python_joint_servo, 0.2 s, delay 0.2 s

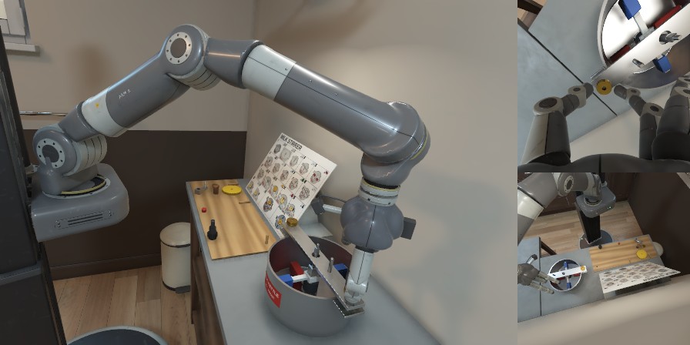R joints 44 49 -25 62 -6 86 -122, 436 -585 167, 0 0 -100, 87 50 0, 36, tips 0 -31 175, 30 122 159, 0 29 178, -30 124 157. Torso joints 778. Camera 24 -788 525, 58 73 -36, 80 -59 9
arm.servo_j([0.776, 0.862, -0.432, 1.083, -0.096, 1.497, -2.130])
arm.gripper.move(0.036)
arm.move_thumb(0.000, -0.031, 0.175)
arm.move_index(0.030, 0.122, 0.159)
arm.move_middle(0.000, 0.029, 0.178)
arm.move_ring(-0.030, 0.124, 0.157)
torso.move(0.778)

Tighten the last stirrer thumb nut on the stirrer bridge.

arm.servo_j([0.818, 0.857, -0.344, 1.087, -0.154, 1.470, -2.433])
arm.move_thumb(0.000, -0.030, 0.175)
arm.move_index(0.030, 0.126, 0.156)
arm.move_middle(0.000, 0.028, 0.178)
